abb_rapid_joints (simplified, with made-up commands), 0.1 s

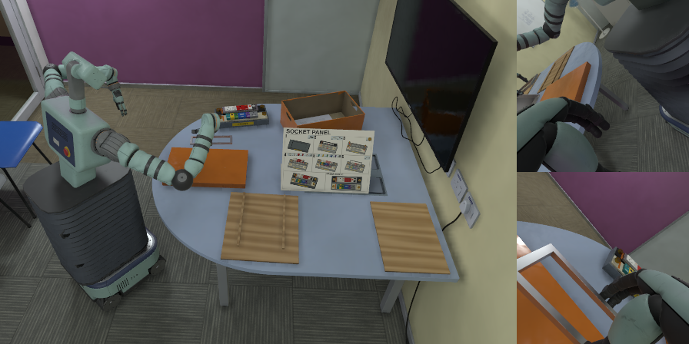R joints 37 66 1 104 116 -99 12, 513 -344 167, 0 0 -100, 70 71 1, 52, tips 12 8 104, 19 72 105, 5 72 105. L joints 47 86 -33 126 140 -78 -33, 372 216 134, 1 0 -100, 17 99 0, 54, tips 13 -6 104, 20 -72 106, 5 -73 105. Torso joints 162. Base. Camera -494 -1560 1419, 54 49 -68, 68 -73 2
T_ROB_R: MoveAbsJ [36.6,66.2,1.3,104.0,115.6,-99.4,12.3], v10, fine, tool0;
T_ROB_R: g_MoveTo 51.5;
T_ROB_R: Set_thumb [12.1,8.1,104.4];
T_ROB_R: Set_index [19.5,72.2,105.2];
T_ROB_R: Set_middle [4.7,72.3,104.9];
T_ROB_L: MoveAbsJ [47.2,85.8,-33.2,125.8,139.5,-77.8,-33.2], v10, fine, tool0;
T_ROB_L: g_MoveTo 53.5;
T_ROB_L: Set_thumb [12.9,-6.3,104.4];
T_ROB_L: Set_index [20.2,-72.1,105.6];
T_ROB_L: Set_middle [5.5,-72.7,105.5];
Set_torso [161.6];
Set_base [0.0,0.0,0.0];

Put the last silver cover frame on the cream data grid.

T_ROB_R: MoveAbsJ [37.1,66.1,0.9,103.7,115.6,-99.5,12.5], v300, fine, tool0;
T_ROB_R: g_MoveTo 37.0;
T_ROB_R: Set_thumb [15.4,46.8,93.0];
T_ROB_R: Set_index [18.1,51.5,102.3];
T_ROB_R: Set_middle [4.5,51.5,99.9];
T_ROB_L: MoveAbsJ [47.2,85.7,-33.2,125.4,139.7,-78.0,-33.4], v300, fine, tool0;
T_ROB_L: g_MoveTo 53.4;
T_ROB_L: Set_thumb [13.0,-5.7,104.3];
T_ROB_L: Set_index [20.1,-71.9,105.6];
T_ROB_L: Set_middle [5.7,-72.9,105.4];
Set_base [37.5,17.5,1.3];
